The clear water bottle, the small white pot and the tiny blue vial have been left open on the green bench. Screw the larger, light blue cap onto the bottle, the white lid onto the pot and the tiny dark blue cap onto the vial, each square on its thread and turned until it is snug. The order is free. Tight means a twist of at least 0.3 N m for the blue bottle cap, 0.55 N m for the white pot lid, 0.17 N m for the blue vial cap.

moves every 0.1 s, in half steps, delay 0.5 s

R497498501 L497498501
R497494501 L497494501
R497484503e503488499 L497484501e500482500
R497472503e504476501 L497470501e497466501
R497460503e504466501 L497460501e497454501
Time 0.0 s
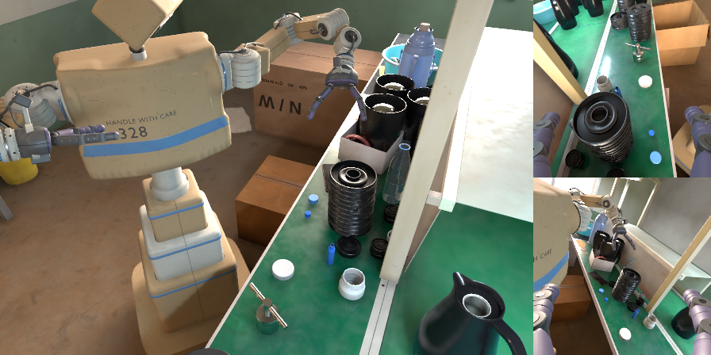C540 R418600404584518552554465424126t500426646i500574647e322625387 L547633475481558420407515532126t500575646i500426647e518605569

R497452501e507458498 L497450503e499452502
R497448501e507456498 L497448501e500452500
R497456501e504460499 L497456501e500456500
R497462501e502464501 L497460501e500460500
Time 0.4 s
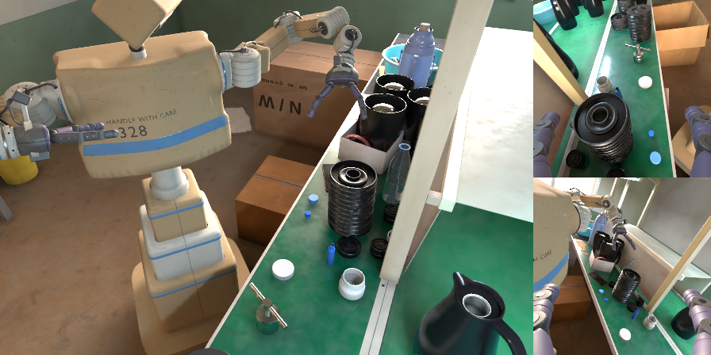C540 R418597404584518552554465424126t500426646i500574647e322623387 L547630475481558420407515532126t500575646i500426647e518601569

R497460501e502464501 L497460501e500462500
R497464501e502466501 L497464501e502464501
R497464501e502464501 L499462502e502462501
R497458501e502460501 L497456501e500458500
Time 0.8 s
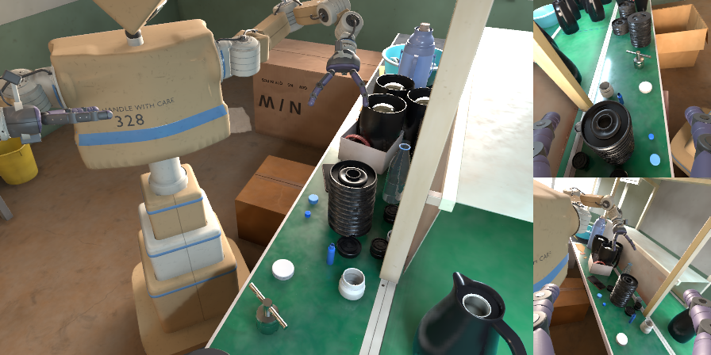C540 R418587404584518552554465424126t500426646i500574647e323614387 L547621475481558420407515532126t500575646i500426647e517591570

R497458503e502462501 L497456501e500458500
R497462503e502466501 L497462501e500462500
R497466501e502468501 L497466501e500466500
R497468501e502470501 L497468501e500468500
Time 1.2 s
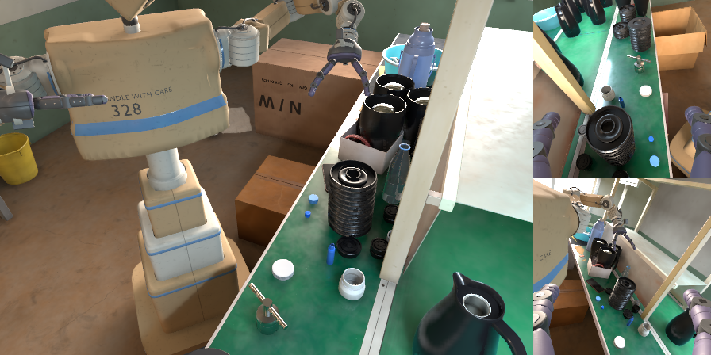C540 R418580404584518552554465424126t500426646i500574647e324608387 L547614475481558420407515532126t500575646i500426647e517585570

R497468501e502470501 L497468501e500468500
R497466501e502468501 L497464501e500464500
R497466501e502468501 L497464503e500464500
R497464501e502468501 L497464503e500464500
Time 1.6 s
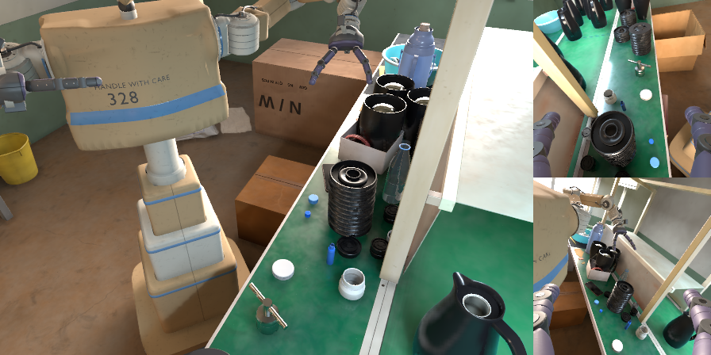C540 R418572404584518552554465424126t500426646i500574647e324600387 L547606475481558420407515532126t500575646i500426647e517576570

R497462501e502466501 L497462501e500462500
R497468501e501470503 L497468501e500462500
R496480501e499478504 L497478501e500468500
R495492503 Le500482500
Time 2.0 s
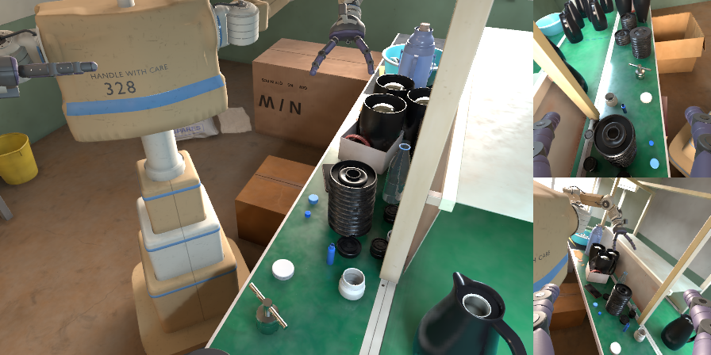C540 R418566404584518552554465424126t500426646i500574647e324594387 L547599475481558420407515532126t500575646i500426647e517569570

R497498503
hold
hold
hold
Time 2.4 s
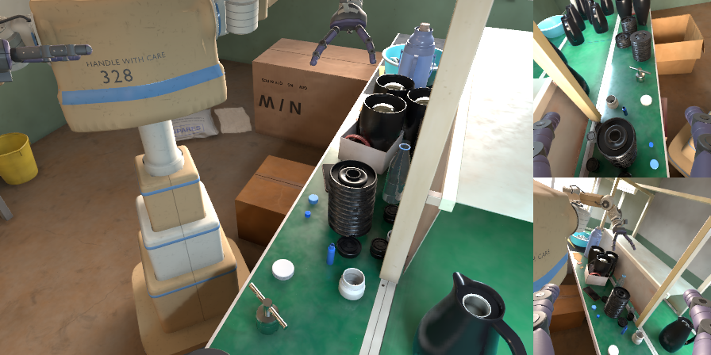C540 R418559404584518552554464424126t500426646i500574647e325586388 L547592475481558420407515532126t500575646i500426647e517560570

R499502502t500509500i500491500 L502500501500498500500t500491500i500510500
R501508503500502500500t500512500i500488500 L506506502500496500500t500488500i500512500
R508516503502504501500t500511500i500489500 L515516501500492500500t500489500i500511500
R512526502504508501500t500508499i500490499 L523526501502486501500t500492500i500511500
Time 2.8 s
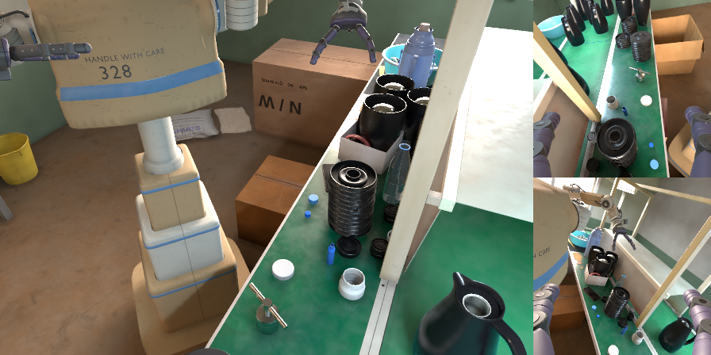C540 R418559404584518552554465424126t500426646i500574647e324586388 L547592475481558420407515532126t500575646i500426647e517559570

R521540501504510499500t500506500i500489500 L532538500501482503500t500494500i500511500
R525550502504512499500t500505500i500489500 L540546499501478503500t500495500i500511500
R531560502506514500500t500506500i500488500 L549558497501472503500t500494500i500511500
R535568501508516501500t500507500i500489500 L555566499503466505500t500493500i500511500
R537572502508516501500t500508500i500489500 L556568502503464505500t500492500i500511500
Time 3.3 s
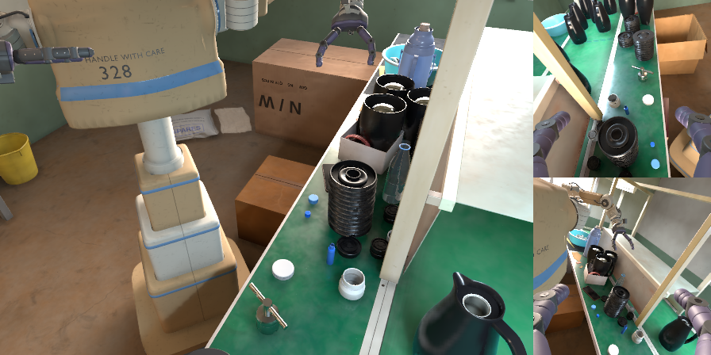C540 R420562404585518550553466423106t500438646i500561647e324589389 L550595475485558420405514528106t500562646i500439647e517560570

R537576502508518501500t500508500i500495500 L557568506503464505500t500492500i500511500
R539576502508518501500t500508500i500495500 L554564509501464503500t500492500i500512500
R539578502508518501500t500508500i500496500 L550560514501462503500t500492500i500505500
R539578502508518501500t500508500 L544556519501460504500t500492500i500505500
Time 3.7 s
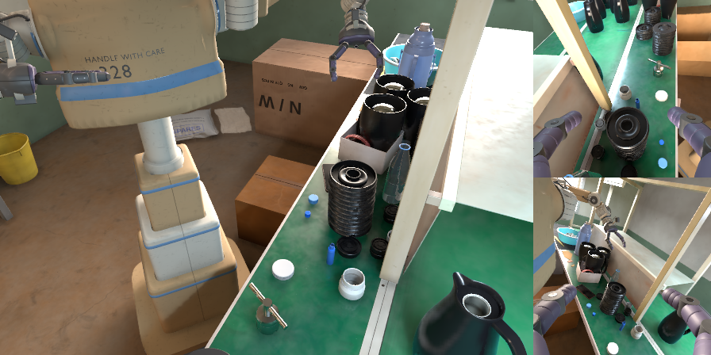C540 R425572404588516544547468417087t500445646i500549647e324596391 L558605474495558419402512514088t500555646i500451647e519564570

R537578502506518500500t500501500i500492499 L539552523501462504500t500489500i500504500
R538576500507518498500t500511498i500478495 L533548528501462503500t500497499i500507498
R540576500509518499500t500505499i500494499 L530546531501462503500t500486497i500523494
R539578502509518499500t500501500i500507501 L530544531501464504500t500495499i500506499
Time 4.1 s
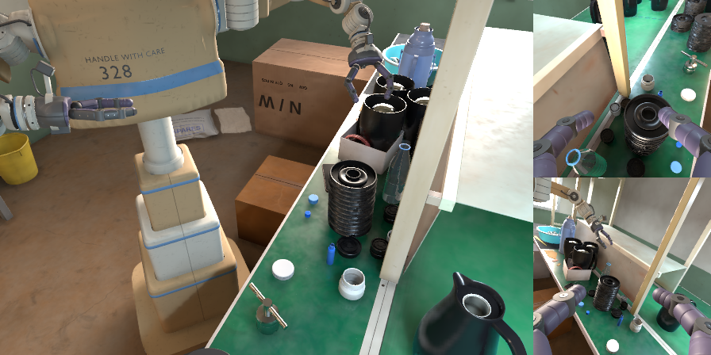C540 R436590404594514532535475410066t500456646i500539647e327611399 L573622475516559421401507486061t500544646i500466647e521571569

R539576502509518499500 L528538530499466504500t500485497i500514496
R540576500509518499500 L523534526499470504500t500503502i500488503e491530501
R539578502507518498500 L520530523499474502500t500505502
R539576502507518498500 L515522518499478502500
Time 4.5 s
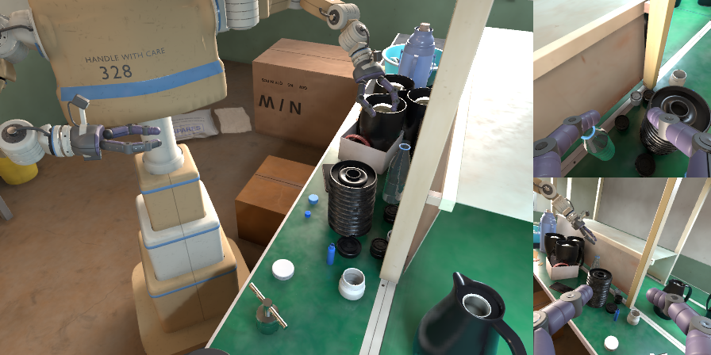C540 R445607403597511521523480405042t500466645i500525645e331623408 L582634480535561429409504459046t500535646i500472646e519576569

R540576500507518498500 L510516514500484500500
R540576500507518498500 L506508508500490500500
R540578500509518497500 L503504505500494500500
R539572502508518496500 L501500503500496500500
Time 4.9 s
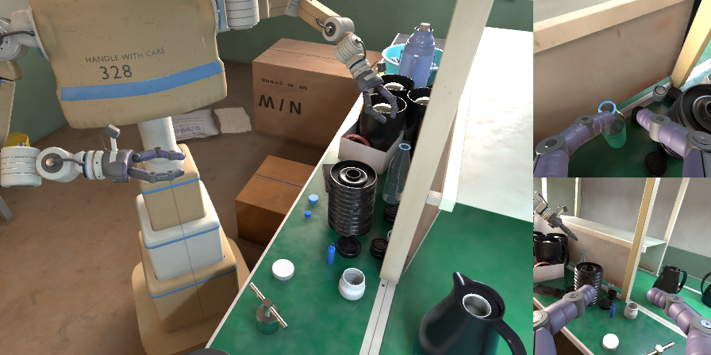C540 R453622403599510511512486402054t500464646i500535646e335630417 L588642486547561437419501441024t500523644i500483644e518580569

R537570502507518498500
R533564502507516498500
R527554501505512497500
R523542501504510499500
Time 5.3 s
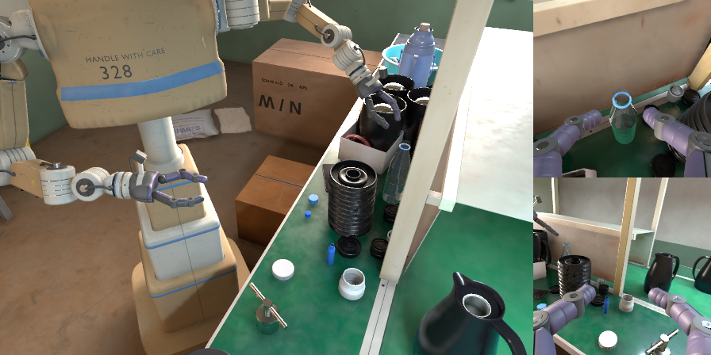C540 R462639403600508499500491400055t500464646i500536646e342637428 L591646489554562443427500431043t500530646i500471647e518584569

R516532501503508499500
R510522501503506499500
R504512499
R502502501
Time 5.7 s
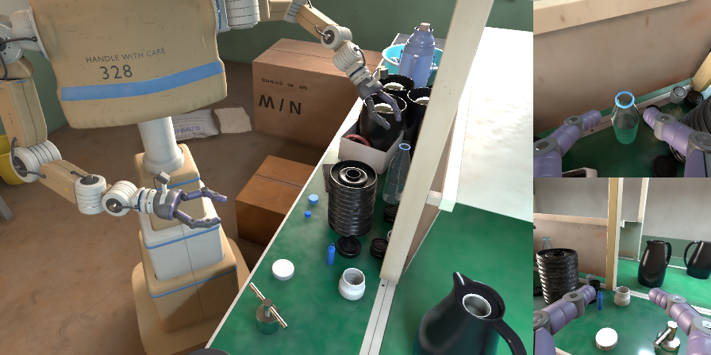C540 R471654403599506488488497401055t500464646i500536646e352641437 L592647489555562444428500430043t500531646i500470647e518584569

hold
hold
hold
hold
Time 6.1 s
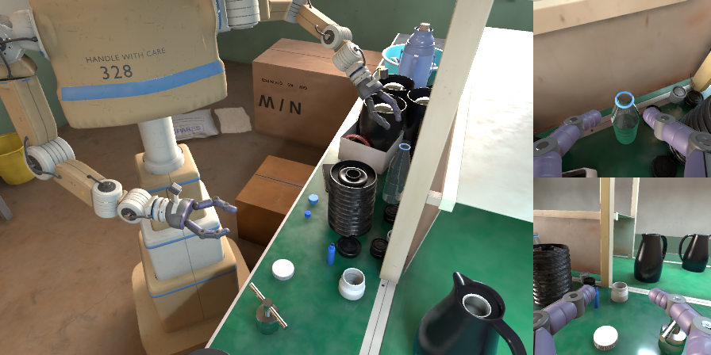C540 R475662403598505482482500402055t500464646i500536646e358641440 L592647489555562444428500430043t500531646i500470647e518584569

hold
R496496501 L496494501
L495492503
R496496501
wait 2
L499500497
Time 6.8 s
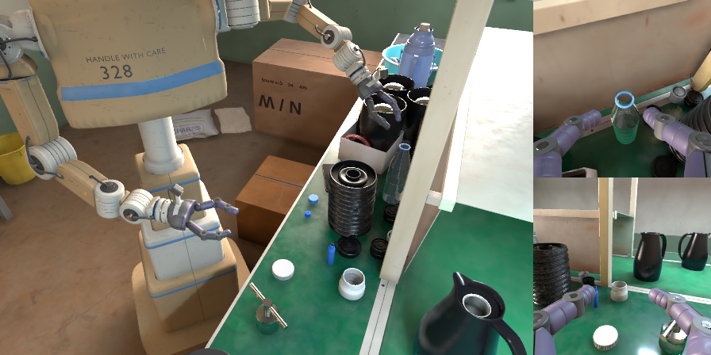C540 R475663403598505482482500402055t500464646i500536646e358641440 L591647489555562444428500430043t500531646i500470647e518584569

L503506492
L509518486
L514528482
L518534477500502500500
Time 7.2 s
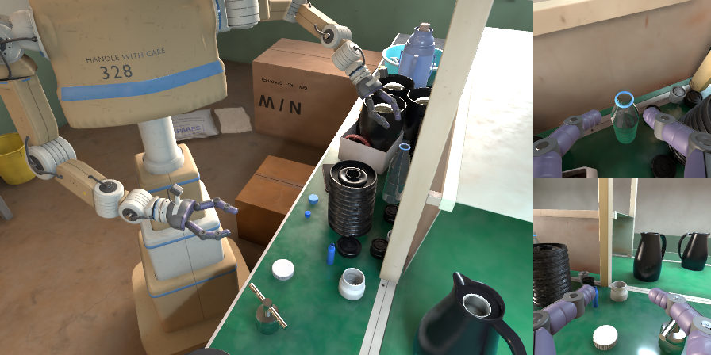C540 R475663402598505482482500402055t500464646i500536646e358641440 L591646489555562444428500430043t500531646i500470647e518584569

L521532475e526530471
L521530475e518540472
L518524478e513542473
L514518482e510534476
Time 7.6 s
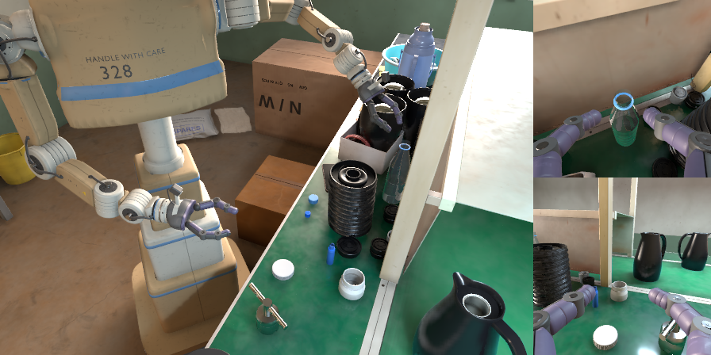C540 R475663402598505482482500402055t500464646i500536646e358641440 L593650487555562444428500430043t500531646i500470647e520585568

L511512487e509526480
L507508492e505520485
L504504495e501516490
L501500498e500510494
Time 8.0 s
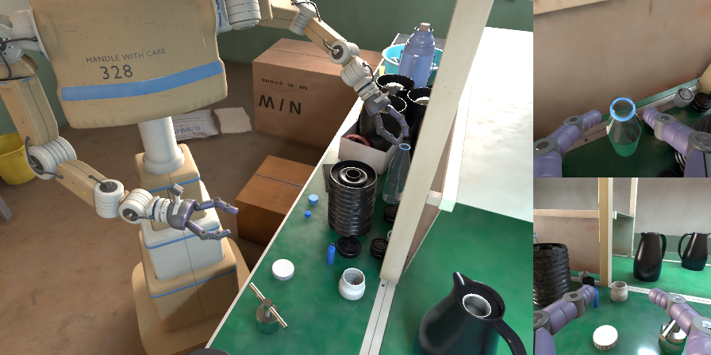C540 R475663402598505482482500402055t500464646i500536646e358641440 L598657482554562443428500431043t500531646i500470647e525591562

hold
hold
hold
Lt500494500i500505500
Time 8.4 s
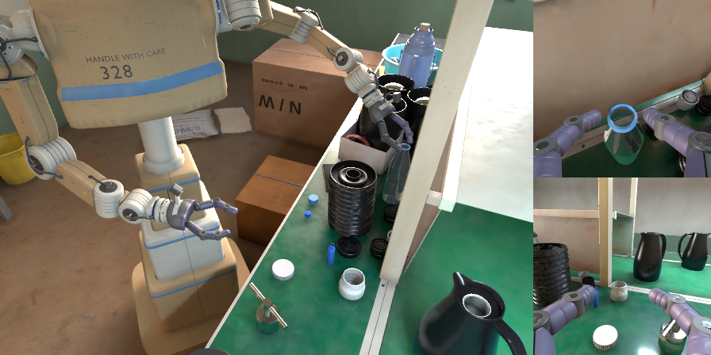C540 R475663402598505482482500402055t500464646i500536646e358641440 L601660479554562443428500431043t500531646i500470647e526598558

L496496501500498500500e494510500
Lt500494500i500505500e494512498
Lt500494500i500505500
Lt500494500i500505500
Lt500494500i500505500
Lt500494500i500505500
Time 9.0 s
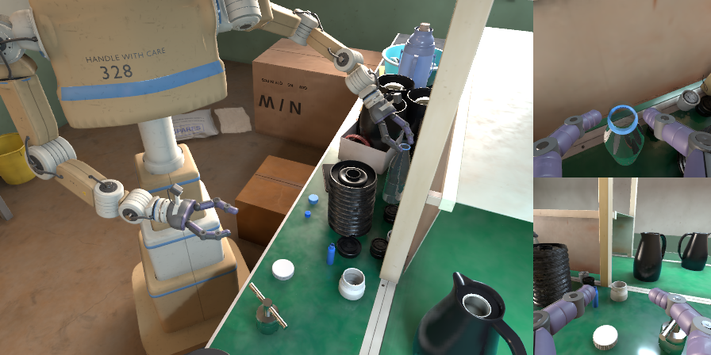C540 R475663402598505482482500402055t500464646i500536646e358641440 L601661479554562443428500431038t500527646i500473647e526600557

Lt500496499i500504499
Lt500491496i500514495
L497494503t500486493i500523490
L497490501t500484493i500525489
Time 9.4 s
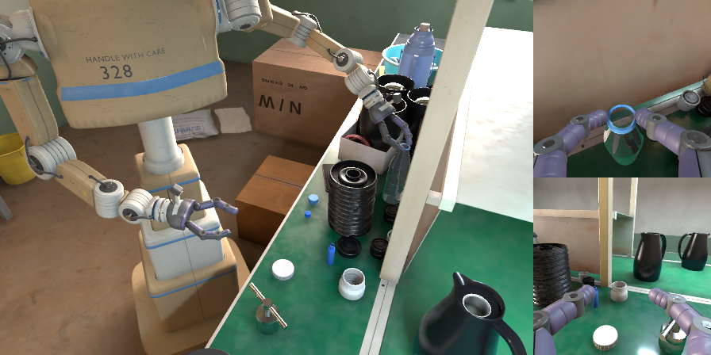C540 R475663402598505482482500402055t500464646i500536646e358641440 L601661479555562444428500430026t500521646i500478647e525600557

L497484501t500484493e496506499
L497472501500502500500e497500501
L496462501500506500500
L492446497500510500500
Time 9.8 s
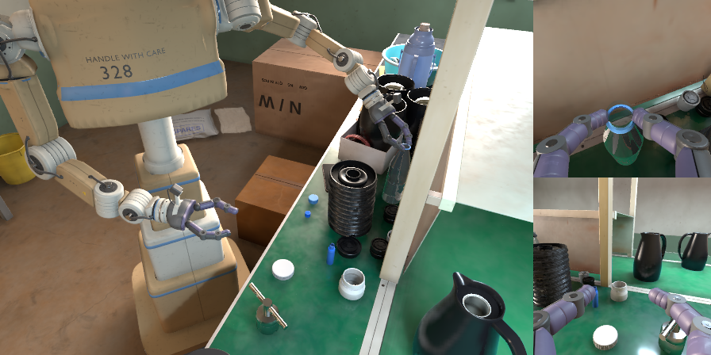C540 R475663402598505482482500402055t500464646i500536646e358641440 L601661479555562444428500430022t500518646i500479647e525600557

L491432497500516500500
L486422498500522500500
L484414497500528500500
L483408494500534500500
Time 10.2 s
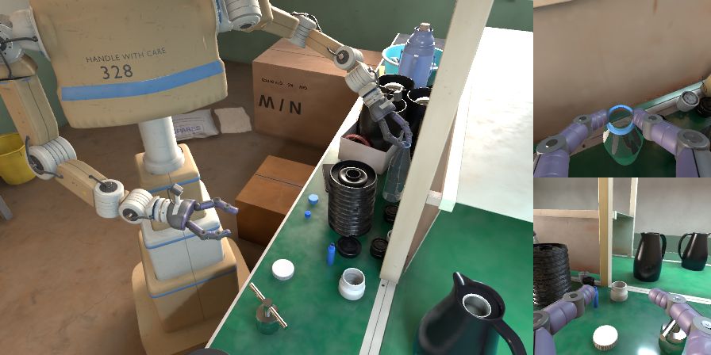C540 R475663402598505482482500402055t500464646i500536646e358641440 L601658479554562444428500431020t500517646i500480646e524600558

L481404494500538500500
L479404493500540500500
L479406493498540499500e528462484
L478408491498538499500
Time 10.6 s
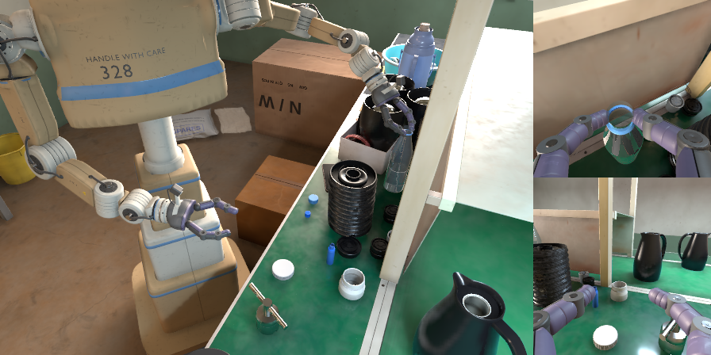C540 R475663402598505482482500402055t500464646i500536646e358641440 L599644478546562437419500441020t500517646i500480646e527591561

L475410486500538500500
L470422475500538500500
L461434464500538500500
L451448450500536500500
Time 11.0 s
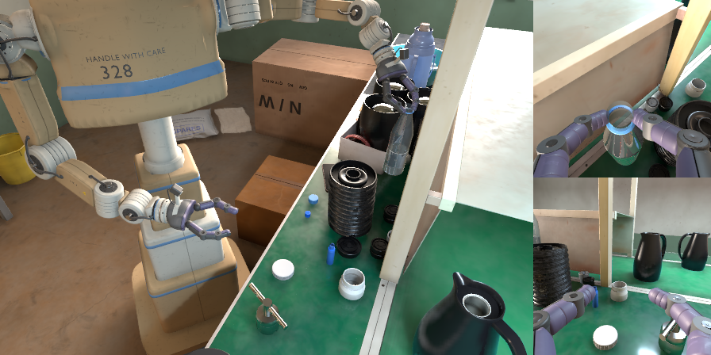C540 R475663402598505482482500402055t500464646i500536646e358641440 L595627476530562428408500462020t500517646i500480646e530583560

L445464438499534502500
L438478427499530502500
L433486421498530499500
L427490415498530499500
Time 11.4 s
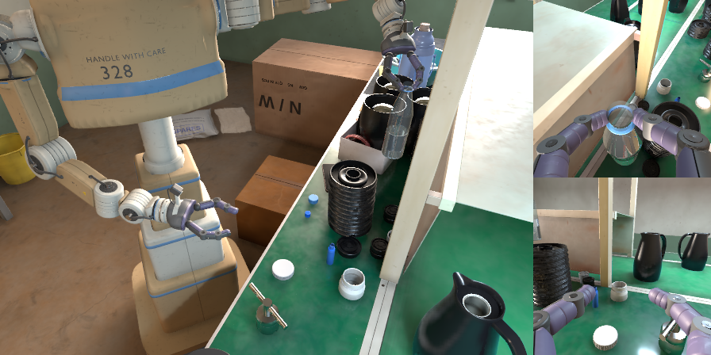C540 R475663402598505482482500402055t500464646i500536646e358641440 L589608472507562422400500492020t500517646i500480646e538573553

L426492412500530500500
L428492413500530500500
L428494413498530499500
L430498420498526499500
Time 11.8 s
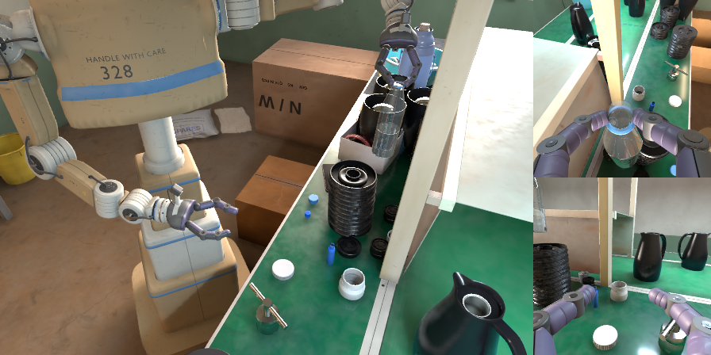C540 R475663402598505482482500402055t500464646i500536646e358641440 L579602460490562422401500513020t500517646i500480646e543570547

L428504426500522500500
L423516433500518500500
L423528441497514501500
L421542451497508501500
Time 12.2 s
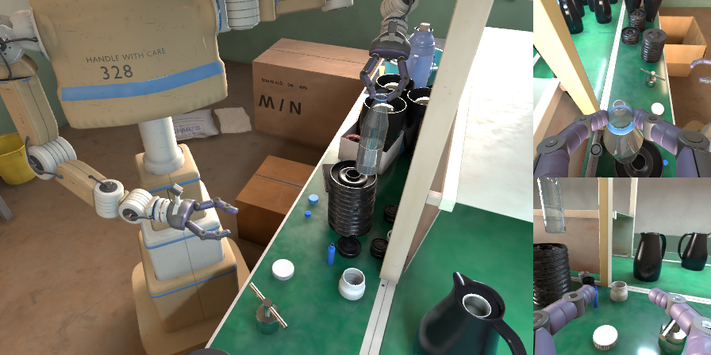C540 R475663402598505482482500402055t500464646i500536646e358641440 L563601441473563427406500535020t500517646i500480646e549568536

L420552461500504500500
L418560467
L416566468
L416568468498498499500
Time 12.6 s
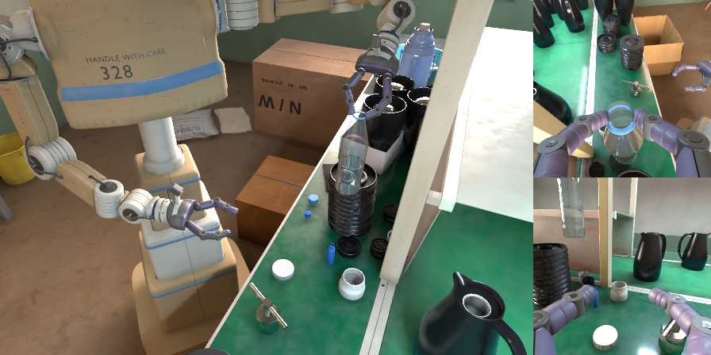C540 R475663402598505482482500402055t500464646i500536646e358641440 L546604423460563433414500551020t500517646i500480646e553567521

L420566469e503518459
L417570471
L419566471498496499500
L418566473
